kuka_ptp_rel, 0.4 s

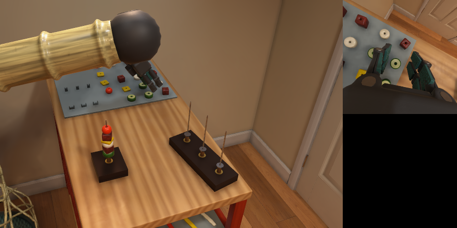R joints 106 22 61 108 63 59 89, 780 54 76, 51 7 -85, 14 -99 0, 52. Torso joints 631. Base. Camera 305 -1060 803, 37 72 -59, 91 -42 5

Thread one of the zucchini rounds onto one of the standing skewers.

PTP_REL {A1 -0.12, A2 -0.47, A3 0.02, A4 -0.34, A5 0.24, A6 0.24, A7 0.14}
